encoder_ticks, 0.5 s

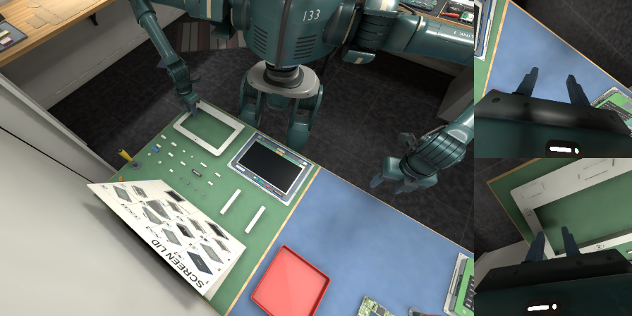R joints 61 98 -114 139 -133 51 -102, 187 -345 46, 4 5 -100, 41 91 6, 34. L joints 106 84 -117 115 -93 80 -146, 365 400 174, 0 0 -100, -4 100 0, 56. Torso joints 459. Base. Camera 719 87 802, -43 -19 -88, -33 94 -4
2742,3161,754,3626,537,2633,892,34,3256,2999,719,3357,987,2953,382,56,459,0,0,2048

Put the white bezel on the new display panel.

2731,3183,783,3595,589,2653,752,34,3257,2999,719,3357,987,2953,382,56,459,0,0,2048
